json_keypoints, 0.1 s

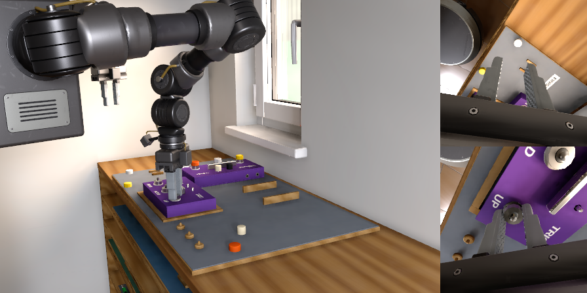R 379 -110 65, 0 0 -100, 84 55 0, 23. L 450 375 263, 0 0 -100, 99 14 0, 30. Base. Camera -218 -1070 420, 60 77 -21, 78 -62 -4
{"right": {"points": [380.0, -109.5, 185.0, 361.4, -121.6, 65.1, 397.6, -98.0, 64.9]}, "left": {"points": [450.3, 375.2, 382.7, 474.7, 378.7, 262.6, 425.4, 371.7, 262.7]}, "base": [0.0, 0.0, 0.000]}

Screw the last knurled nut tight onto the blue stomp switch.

{"right": {"points": [380.3, -109.9, 185.0, 370.0, -111.4, 65.1, 389.9, -109.6, 65.0]}, "left": {"points": [450.5, 374.5, 382.9, 474.9, 378.2, 262.8, 425.6, 371.1, 262.9]}, "base": [0.0, 0.0, -0.001]}
